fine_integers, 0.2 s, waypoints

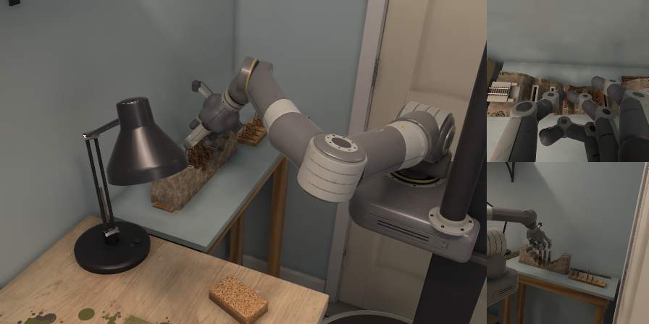R 612 132 993, 63 4 -78, 10 -99 2, 1, tips 0 -16 176, 30 51 178, 0 8 177, -30 -25 119. Base. Camera -121 1131 1686, 43 -74 -52, -86 -51 3
61196,13188,99276,-29485,-1596,-10441,85,0,-1612,17638,3034,5090,17816,0,803,17659,-3034,-2522,11943,0,0,0

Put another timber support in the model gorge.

60997,13062,99112,-29308,-1564,-10424,0,0,-690,17283,3034,5165,17823,0,-385,17083,-3034,-2512,11938,-17,0,4
